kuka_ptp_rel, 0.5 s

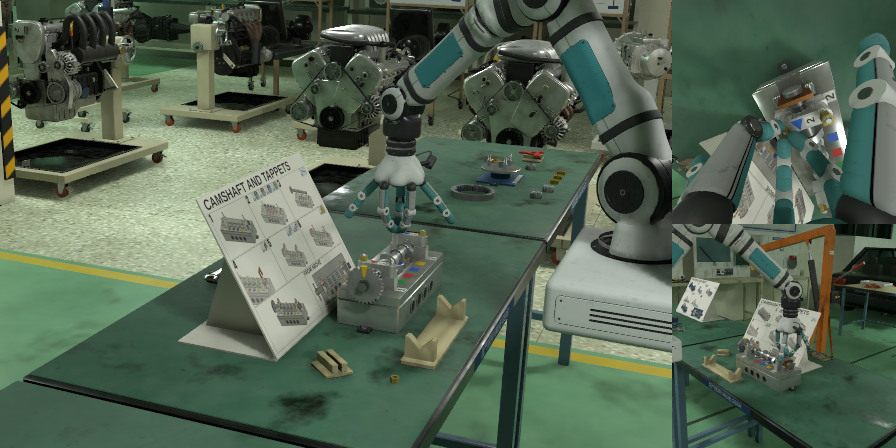R joints 25 29 101 0 50 -130, 549 -229 132, 0 0 -100, -26 97 0, 9, tips 0 -12 146, 107 -35 135, 8 11 146, -7 10 146, -104 -34 136. Torso joints 658. Base. Camera -54 1502 674, 38 -88 -29, -92 -40 3

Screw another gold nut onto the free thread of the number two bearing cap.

PTP_REL {A1 0.08, A2 -0.04, A3 -0.02, A4 0.13, A5 0.04, A6 55.61}
GRIP(0.0)
SET_index({index_x -5.2, index_y 1.7, index_z 3.9})
SET_little({little_x 8.6, little_y 3.0, little_z 5.8})
